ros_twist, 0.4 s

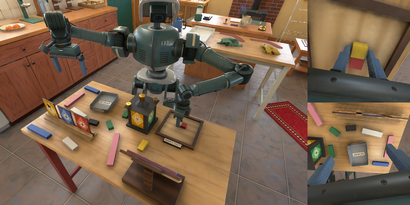R 440 -320 1121, 0 0 -100, 0 -100 0, 110. L 380 196 830, 0 0 -100, -95 30 0, 36. Base. Camera 1040 135 1510, -76 -10 -64, -16 99 3

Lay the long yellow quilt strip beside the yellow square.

right_twist: {linear: {x: 0.000, y: 0.000, z: 0.000}, angular: {x: 0.00, y: 0.00, z: 0.00}}
right_gripper: {position: 0.110}
left_twist: {linear: {x: 0.050, y: -0.014, z: 0.080}, angular: {x: 0.00, y: 0.00, z: 0.00}}
left_gripper: {position: 0.076}
cmd_vel: {linear: {x: 0.000, y: 0.000}, angular: {z: 0.000}}
